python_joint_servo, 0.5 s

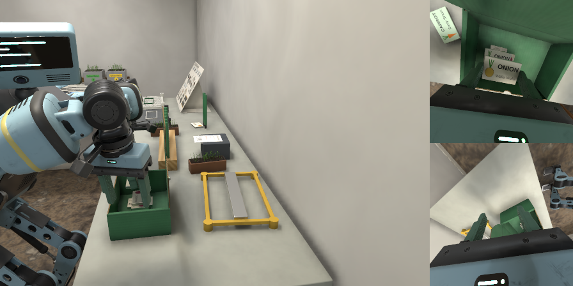R joints 144 47 -84 67 -77 106 -62, 611 -362 972, 4 18 -98, -100 7 -2, 66. L joints 142 -7 -90 73 -85 93 96, 523 -104 881, 16 5 -99, 29 -96 0, 74. Torso joints 246. Base. Camera 846 -897 1307, -10 93 -36, 99 11 0
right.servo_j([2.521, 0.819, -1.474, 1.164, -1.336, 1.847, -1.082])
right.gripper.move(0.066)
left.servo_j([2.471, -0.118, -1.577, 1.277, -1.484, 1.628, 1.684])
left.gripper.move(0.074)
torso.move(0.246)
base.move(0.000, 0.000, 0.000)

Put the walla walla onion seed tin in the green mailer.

right.servo_j([2.525, 0.818, -1.472, 1.163, -1.336, 1.850, -1.081])
left.servo_j([2.417, -0.112, -1.651, 1.323, -1.518, 1.546, 1.721])
left.gripper.move(0.064)
torso.move(0.244)
